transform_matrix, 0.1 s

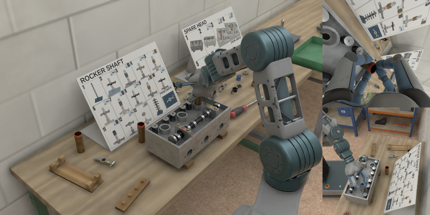R 465 -538 177, 44 -61 -66, -28 -79 54, 21, tips 0 -29 156, 12 0 150, 0 12 149, -29 0 157. Base. Camera 34 570 908, 39 -72 -57, -89 -46 -1
matrix: 0.856 -0.276 0.437 0.465 0.054 -0.793 -0.607 -0.538 0.515 0.543 -0.664 0.177; gripper: 0.021; thumb: 0.000 -0.029 0.156; index: 0.012 0.000 0.150; middle: 0.000 0.012 0.149; ring: -0.029 0.000 0.157
base: 0.000 0.000 0.000

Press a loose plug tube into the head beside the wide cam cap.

matrix: 0.859 -0.272 0.434 0.464 0.052 -0.796 -0.603 -0.539 0.509 0.540 -0.670 0.172; gripper: 0.007; thumb: 0.000 -0.017 0.152; index: 0.010 0.000 0.149; middle: 0.000 0.011 0.149; ring: -0.009 0.000 0.148
